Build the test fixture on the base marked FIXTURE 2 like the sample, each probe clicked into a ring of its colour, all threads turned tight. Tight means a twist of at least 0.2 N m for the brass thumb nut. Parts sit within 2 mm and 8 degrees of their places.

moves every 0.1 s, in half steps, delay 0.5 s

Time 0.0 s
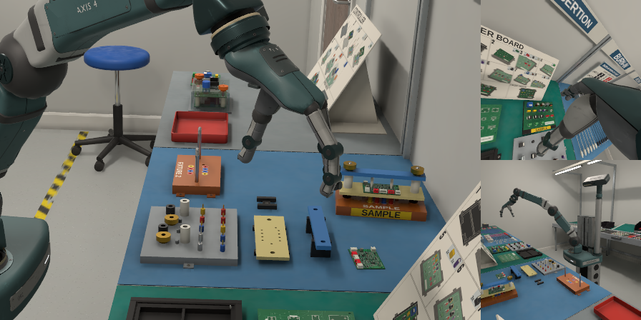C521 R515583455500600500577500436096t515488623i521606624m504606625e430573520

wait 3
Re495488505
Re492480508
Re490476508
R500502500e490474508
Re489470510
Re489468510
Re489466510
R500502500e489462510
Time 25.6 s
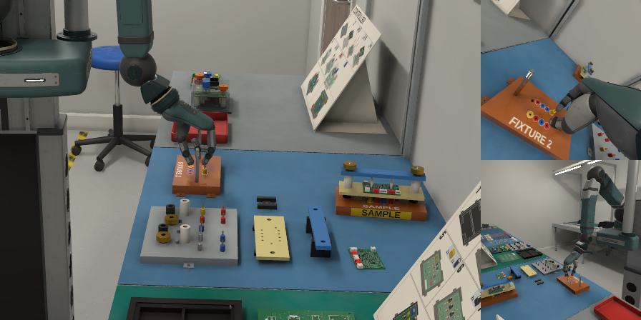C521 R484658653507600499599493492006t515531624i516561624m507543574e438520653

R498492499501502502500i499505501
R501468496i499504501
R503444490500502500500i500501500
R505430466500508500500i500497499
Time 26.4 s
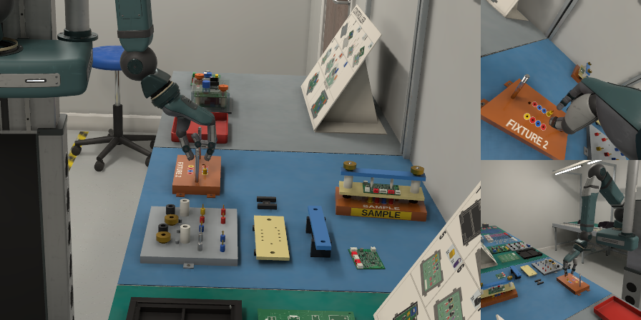C521 R484653653506600500599494491009t515531624i515567626m507543574e435517653

R520490394500522500500
R519498391498522499500
R519506389498522499500
R519514391498520499500
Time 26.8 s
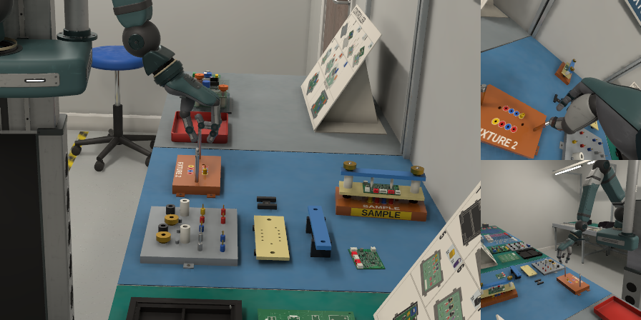C521 R487639637506600499597494477008t515531624i515564625m507543574e422507647

R519522391498518499500
R518530393498518499500
R517536397500516500500
R515546403498514499500
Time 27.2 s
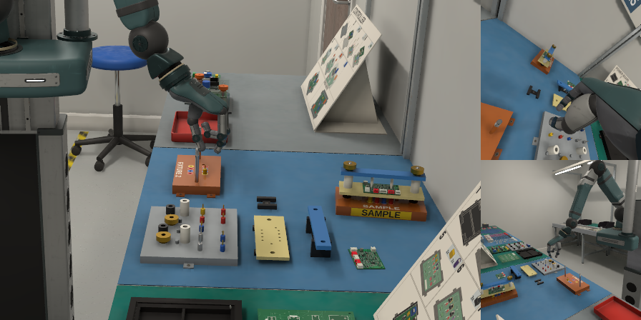C521 R491638617505600498593494463008t515531624i515563625m507543574e421508641

R513558410498512499500
R510568432498510499500
R505572458499506498500
R501560482
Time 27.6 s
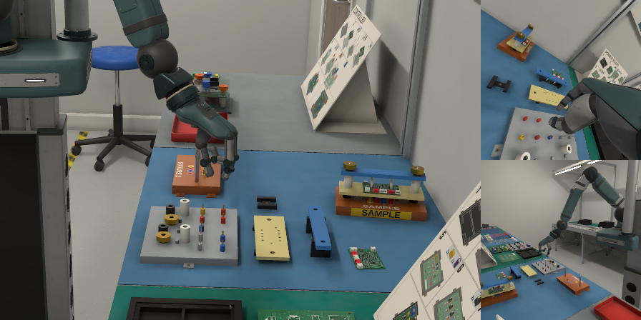C521 R495643594505600498587495451008t515531624i515563625m507543574e426515630

R500544494
R498524499500500500500
R498508499
hold
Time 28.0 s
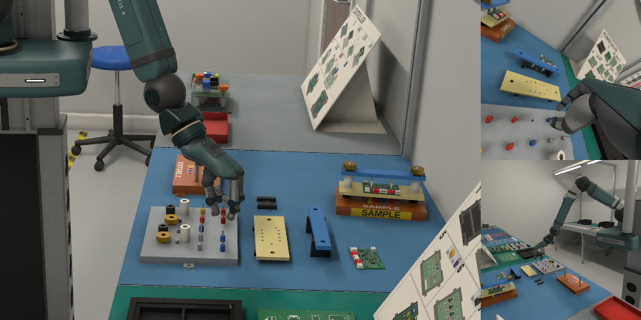C521 R498658577505600497582495443008t515531624i515563625m507543574e433531618

hold
Rt500504500i501495500
hold
Rt500504500i501495500
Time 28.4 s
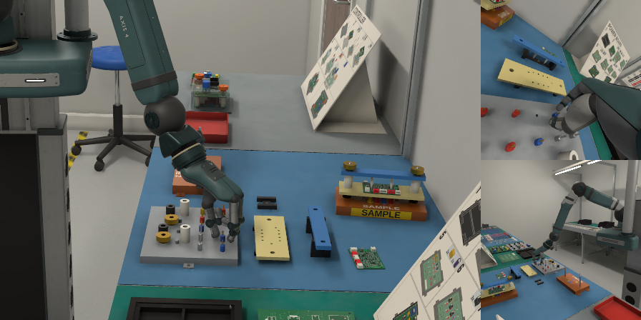C521 R498664577505600497582494443008t515531624i515563625m507543574e435535616

Rt500504500i500495500
Rt500504500i500495500
Rt500504500i501494500
Rt500503499i501496498
Rt501507497i502492496m500500497
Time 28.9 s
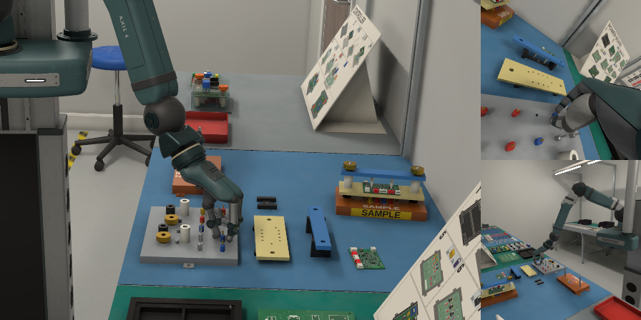C521 R498664577505600497582494443002t515534624i516559626m507543574e435535616

R500498500t501512496i502489495
R500484500m500500497
R498468506m500500497
R494458530500496500500m500500497
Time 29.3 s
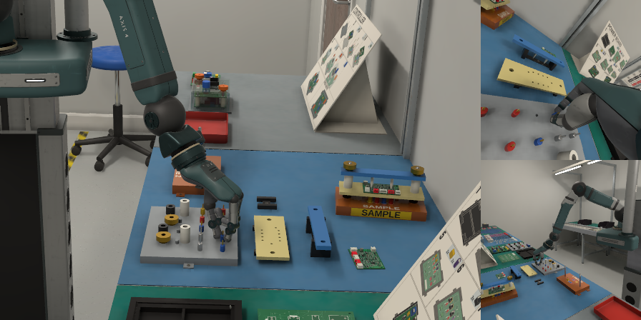C521 R498664577505600497582494443000t515536625i516556627m507543574e435535616

R490456560500490500500m500500497
R488456584500486500500
R487456596500486500500m500500497
R488458600502484501500
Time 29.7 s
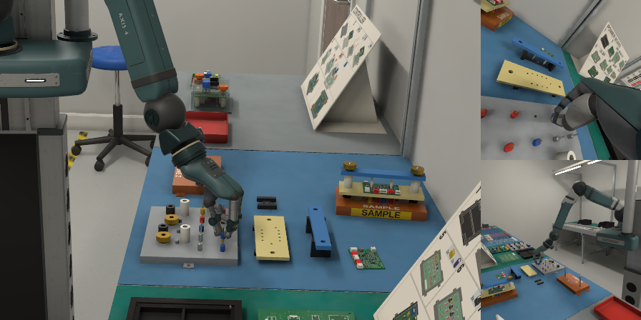C521 R498660577505600497582494443000t515537624i517556625m507544571e434533617

R487462604502482501500
R486466608500480500500t502510496m500500497
R488468608500480500500
R488474608501478502500
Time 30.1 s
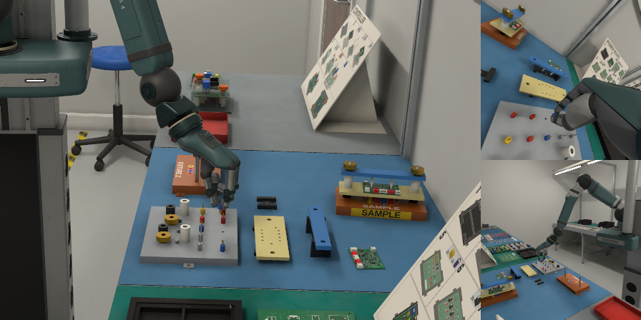C521 R496652591505600497586494450000t515537624i517556625m507544568e431525623

R487478612501478502500m500501499
R486486614502476501500
R486494614502476501500
R487512612502476501500
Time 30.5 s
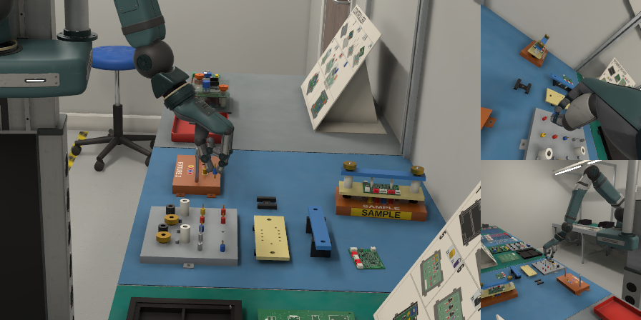C521 R492643615506600497593493464000t515537624i517556625m507544564e426512638

R488532607502476501500
R491562580500482500500
R494582554500488500500
R499574529502494501500
